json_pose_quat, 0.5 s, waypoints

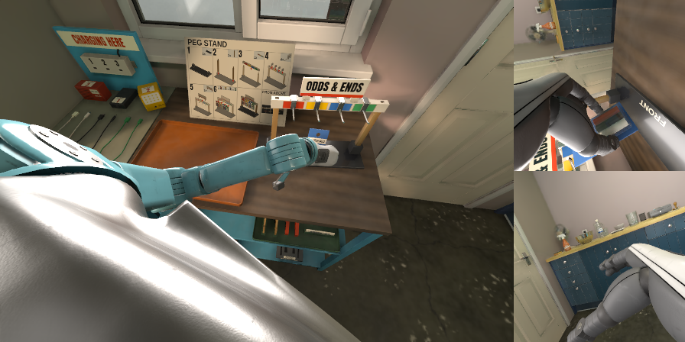R 232 -493 100, 93 16 -34, 25 -93 25, 96, tips 15 -12 123, 21 106 124, 4 106 125. L 513 143 152, 64 42 -64, -51 86 5, 26, tips 15 -18 124, 15 -73 125, 6 -44 67. Base. Head 38 55. Camera 108 44 602, 45 35 -82, 62 -79 0
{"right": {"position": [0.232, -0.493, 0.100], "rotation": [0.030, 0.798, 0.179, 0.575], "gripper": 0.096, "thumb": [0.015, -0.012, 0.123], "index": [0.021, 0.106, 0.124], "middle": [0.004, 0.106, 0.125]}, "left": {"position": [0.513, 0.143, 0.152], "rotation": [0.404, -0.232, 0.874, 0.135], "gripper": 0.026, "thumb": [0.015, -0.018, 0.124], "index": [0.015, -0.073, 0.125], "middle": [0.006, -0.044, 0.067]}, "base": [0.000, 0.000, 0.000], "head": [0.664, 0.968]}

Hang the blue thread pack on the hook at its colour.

{"left": {"position": [0.571, 0.101, 0.174], "rotation": [0.537, -0.236, 0.793, 0.162], "gripper": 0.010, "thumb": [0.015, -0.023, 0.124], "index": [0.015, -0.068, 0.124]}, "head": [0.662, 0.967]}
